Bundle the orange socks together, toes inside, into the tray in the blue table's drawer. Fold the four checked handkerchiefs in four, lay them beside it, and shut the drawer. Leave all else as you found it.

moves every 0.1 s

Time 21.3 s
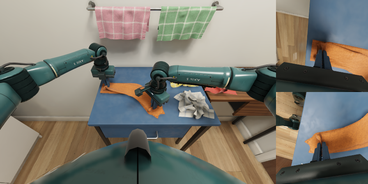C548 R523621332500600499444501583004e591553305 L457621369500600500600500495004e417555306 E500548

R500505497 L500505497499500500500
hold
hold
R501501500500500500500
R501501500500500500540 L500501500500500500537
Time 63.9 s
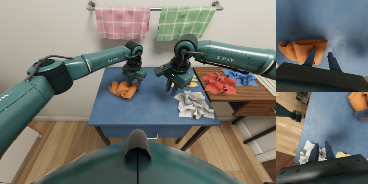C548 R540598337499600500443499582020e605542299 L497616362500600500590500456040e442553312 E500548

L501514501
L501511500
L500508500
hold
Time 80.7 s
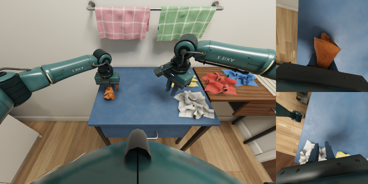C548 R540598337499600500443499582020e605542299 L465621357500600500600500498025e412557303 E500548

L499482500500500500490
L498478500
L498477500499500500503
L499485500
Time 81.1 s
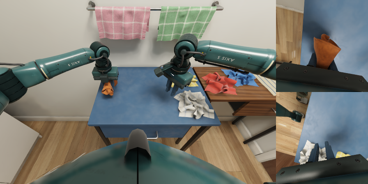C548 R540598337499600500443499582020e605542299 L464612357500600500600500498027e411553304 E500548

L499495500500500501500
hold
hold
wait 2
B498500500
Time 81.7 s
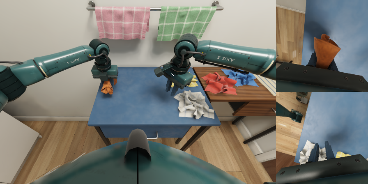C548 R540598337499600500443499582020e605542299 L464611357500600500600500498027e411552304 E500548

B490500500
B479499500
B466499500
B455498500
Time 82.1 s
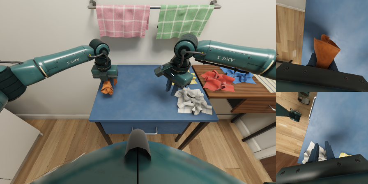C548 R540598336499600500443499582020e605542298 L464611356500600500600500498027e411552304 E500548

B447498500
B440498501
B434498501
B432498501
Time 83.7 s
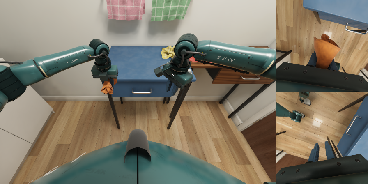C548 R540598336499600500443499582020e605542299 L464611357500600500600500498027e411552304 E500548

hold
hold
hold
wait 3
R498502501502501500512
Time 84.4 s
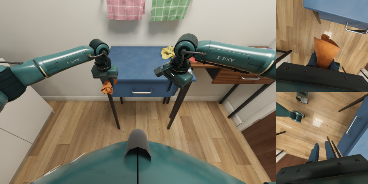C548 R539598337499600501443499582020e605542299 L464611357500600500600500498027e411552304 E500548

R495505501504503500500
R492509502506505500500
R489513504508507501500
R486517507510509501500
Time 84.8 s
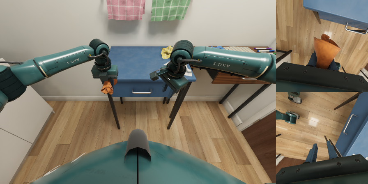C548 R536602338499599511450491586032e604543299 L464611357500600500600500498027e411552304 E500548

R485519509512510501500
R484520511513510502500
R484520512513510503500
R484520514512510503500
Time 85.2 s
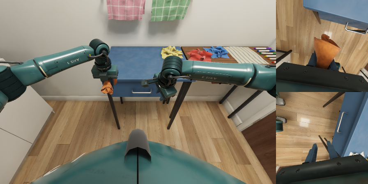C548 R529611343500596529463473589032e600549301 L464611357500600500600500498027e411552304 E500548

R485521514512509503500
R485521515512508503500
R485521516512508504500
R485521517512507504500
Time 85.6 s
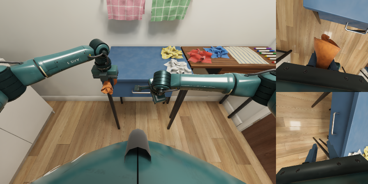C548 R523619349500590545476457587032e594555303 L464611357500600500600500498027e411552304 E500548

R486522517512507504500
R486523519512507504500
R486523521512506504500
R487523524512505504500
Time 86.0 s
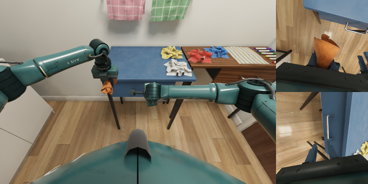C548 R517629358500580559486441580032e587564304 L464611357500600500600500498027e411552304 E500548

R487524526511505505500
R487524527511505505500
R488524528511505504500e474516500
R489522526510504504500e473501506
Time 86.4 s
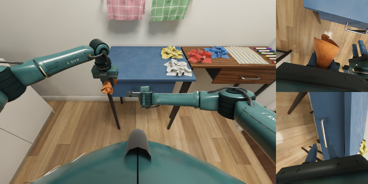C548 R512639369500570571496429570032e577572303 L464611357500600500600500498027e411552304 E500548

R491518524508503503500e471489511
R494513519506502502500e475488510
R496508513504501502500e482492506
R498504506e491496503
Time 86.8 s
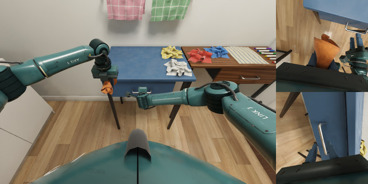C548 R510644376500564577500423564032e567569307 L464611357500600500600500498027e411552304 E500548

R500501502
hold
hold
R500502502
R500504504
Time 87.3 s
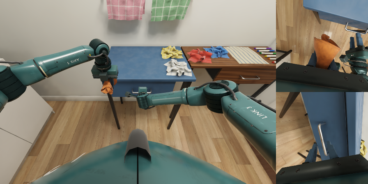C548 R510644377500564577500423564032e566568307 L464611357500600500600500498027e411552304 E500548

R500506508
R500508511
R500509512
R500510511
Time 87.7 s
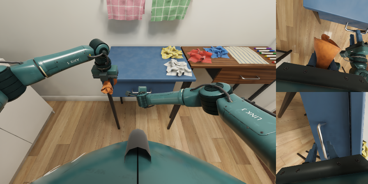C548 R509648381500564577500423564032e563570306 L464611357500600500600500498027e411552304 E500548

R500508509
R499505506
R500502503
hold
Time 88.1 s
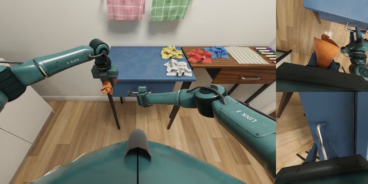C548 R510650383500564577500423564032e560572306 L464611357500600500600500498027e411552304 E500548

hold
hold
R500500500500501500468
hold
hold
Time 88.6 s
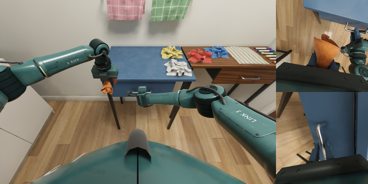C548 R509650384500564577500423564014e560572306 L464611357500600500600500498027e411552304 E500548

hold
R500502498
R500502498499500500500
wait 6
R500502497
R500502494
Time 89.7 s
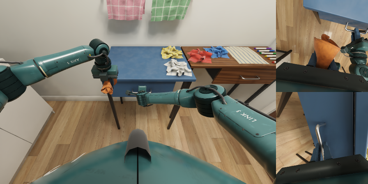C548 R510649384500564577500423564011e560572306 L464611357500600500600500498027e411552304 E500548

R500502489
R500502482
R500502475
R500502472
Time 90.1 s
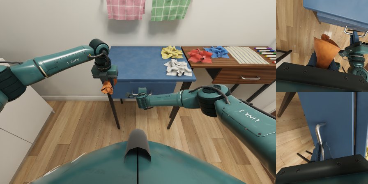C548 R510649378500564577499423564011e562571306 L464611357500600500600500498027e411552304 E500548

R500503470
R500503469
R500503468
R500503468
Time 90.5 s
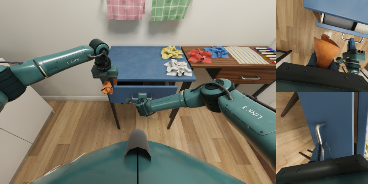C548 R509649369500563578499422563011e564567307 L464611357500600500600500498027e411552304 E500548

R500503468
R501504468
R501504468
R501504468
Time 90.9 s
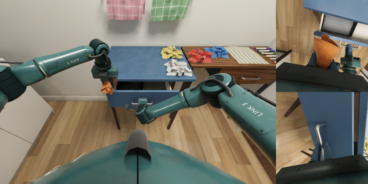C548 R509649359500563578500422563011e564564309 L464611357500600500600500498027e411552304 E500548

R501504467
R501504467
R501504467497501501500
R501504467
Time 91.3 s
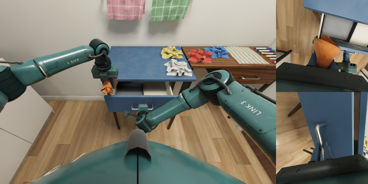C548 R509649349500563578500422563011e562561310 L464611357500600500600500498027e411552304 E500548

R501504468
R501505471
R501505476
R501505480
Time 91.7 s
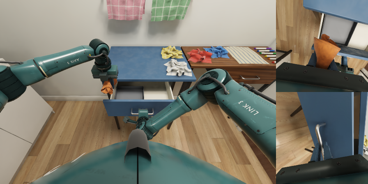C548 R509649342500563578500422563011e560560310 L464611357500600500600500498027e411552304 E500548

R501505484
hold
hold
hold
Re495497501
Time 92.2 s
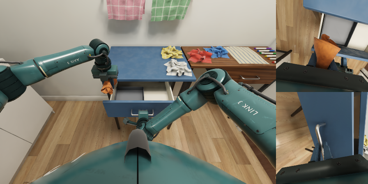C548 R509649340500563578500422563011e560560310 L464611357500600500600500498027e411552304 E500548

hold
hold
R501504489
R501504487
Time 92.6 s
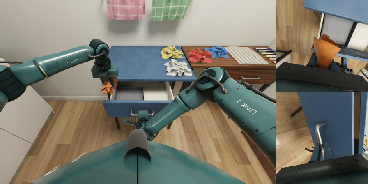C548 R509649340500563578500422563011e558559310 L464611357500600500600500498027e411552304 E500548

R501504483
R501504479
R501504475
R501503473
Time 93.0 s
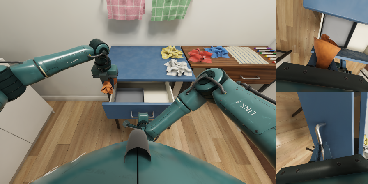C548 R509649336500563578500422563011e558560310 L464611357500600500600500498027e411552304 E500548

R501503472
R501503474
R501502477
R501502481498500500500
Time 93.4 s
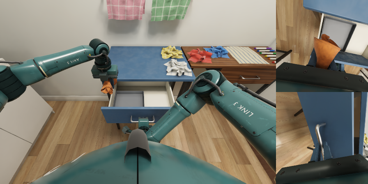C548 R509649329500563578500422563011e557561310 L464611357500600500600500498027e411552304 E500548

R501502485
hold
hold
hold
R500500500500500500500
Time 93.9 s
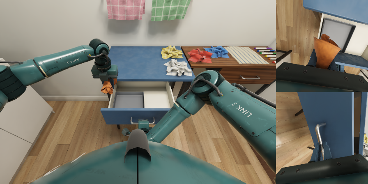C548 R509649327500563578499422563011e556561310 L464611357500600500600500498027e411552304 E500548

hold
hold
hold
R500500499500500500521
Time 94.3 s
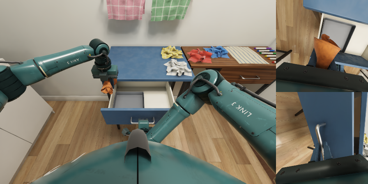C548 R509649327500563578499422563011e555561310 L464611357500600500600500498027e411552304 E500548

hold
hold
hold
hold
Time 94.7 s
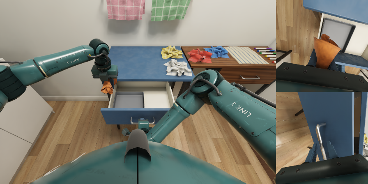C548 R509649327500563578499422563032e555561310 L464611357500600500600500498027e411552304 E500548

hold
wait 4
R501497493499500500500
R501494485498501500500
R501489480497501501500
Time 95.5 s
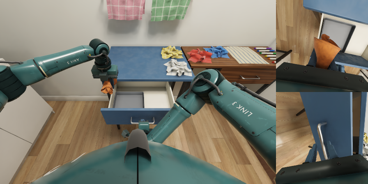C548 R509647323500564577500423564032e556561310 L464611357500600500600500498027e411552304 E500548

R500485480497501501500
R502481485497502501500
R503480490496503502500
R507480493493504504500
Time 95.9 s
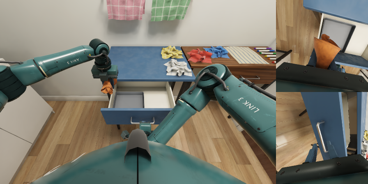C548 R510639317501569573504427568032e558557311 L464611357500600500600500498027e411552304 E500548

R510480494491506506500
R514480495490508508500
R516482496489510509500
R518482497488511509500
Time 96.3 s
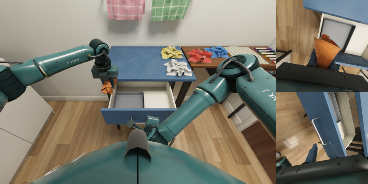C548 R516631315500579561521440577032e571550312 L464611357500600500600500498027e411552304 E500548

R518483497488512508500e535479496
R519483498488513508500
R519484498488513508500
R518485499489513507500
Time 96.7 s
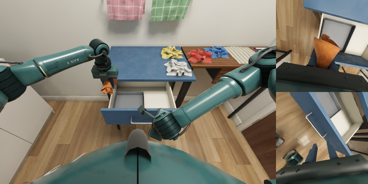C548 R524625314500588547542458580032e586542309 L464611357500600500600500498027e411552304 E500548

R517485500490513506500
R516485501491512506500
R516485501491512506500
R516486502492513505500
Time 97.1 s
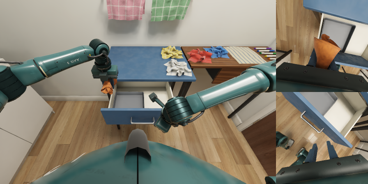C548 R531618314499594534559473576032e598537303 L464611357500600500600500498027e411552304 E500548

R516486502492513504500
R516486503492513504500
R515486504493513503500
R516487505493513503500e516489487
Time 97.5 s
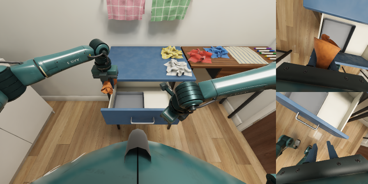C548 R537612315500597524574484565032e607533297 L464611357500600500600500498027e411552304 E500548

R516487505493514503500
R516488505493514503500
R516487506493514502500
R517488508493515502500
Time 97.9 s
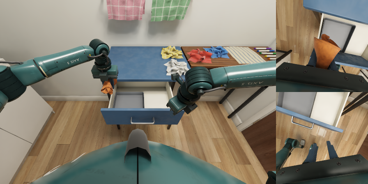C548 R544607318499599514586493550032e613530292 L464611357500600500600500498027e411552304 E500548

R516488508493515501500
R516489508494515501500
R516489509494515501500
R517489509494515501500
